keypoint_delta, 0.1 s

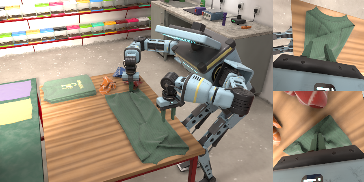R -52 875 1529, -1 100 0, 100 1 -7, 3. L 144 758 1026, 0 100 0, -94 0 -35, 40. Base. Camera 1693, -1 50 86, 100 2 0

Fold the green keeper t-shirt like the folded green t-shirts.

R501495502496500500505500499 L500500500 B500500500
